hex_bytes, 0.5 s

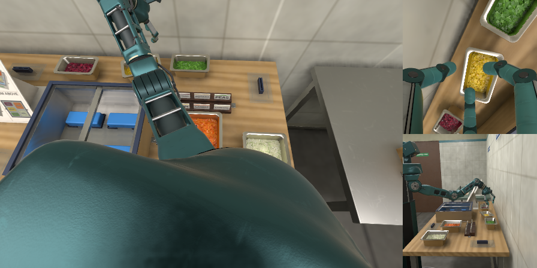R -212 454 621, 3 97 26, -8 26 -96, 47, tips 0 -32 152, 27 16 152, -27 16 152. Base. Camera 645, 0 91 41, 100 0 0

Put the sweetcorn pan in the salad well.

81B7FB7FF800800800ADA800800800800800800800800800883802871
